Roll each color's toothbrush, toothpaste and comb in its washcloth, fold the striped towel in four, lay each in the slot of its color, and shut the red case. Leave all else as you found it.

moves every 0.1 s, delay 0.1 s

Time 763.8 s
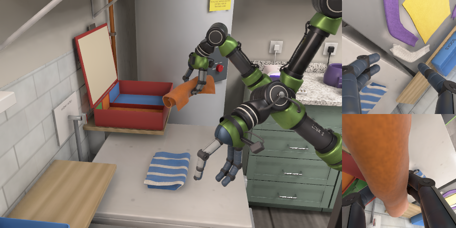C525 R520602536486596474566490425015t500471645i512500647m488504647e604602526 L523606399460588474425453453069t500543645i512458647m488457647e632607410

R476492520500513500500
R477493520500513500500
R477494520500513500500
R477494520501513500500
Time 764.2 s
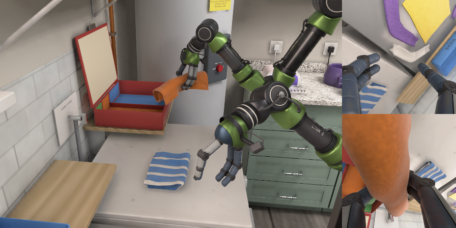C525 R511600544483596476553489416014t500471645i512500647m488504646e596599529 L523606399460588474425453453069t500543645i512458647m488457647e632607410

R478495519501512501500
R478496518501511501500m500494498
R479498518500511501500
R478499519500511500500
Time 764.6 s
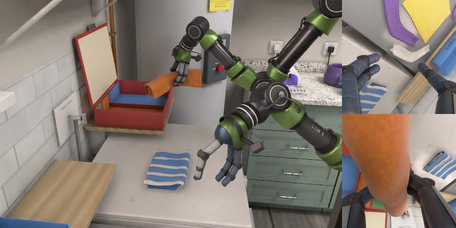C525 R503599550479596480541490409014t500471645i512500647m488504647e589595531 L523606399460588474425453453069t500543645i512458647m488457647e633607410

R478499520500511500500
R477499521500510500500
R476499521501510501500
R475499521501510501500
